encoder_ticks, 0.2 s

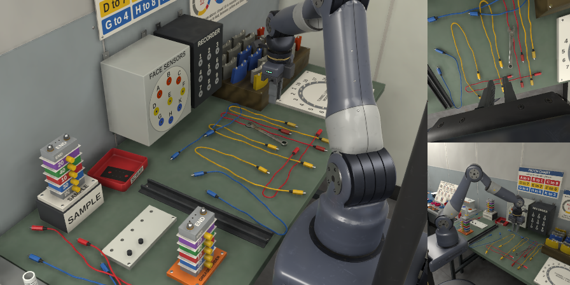R joints 44 38 80 0 62 135, 407 -336 189, 0 0 -100, 2 -100 0, 20. Torso joints 516. Base. Camera -93 826 943, 42 -69 -59, -85 -52 1
2551,2479,2959,2050,2755,3581,20,516,0,0,2048

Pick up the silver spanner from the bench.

2582,2554,2887,2043,2747,3707,20,516,0,0,2048
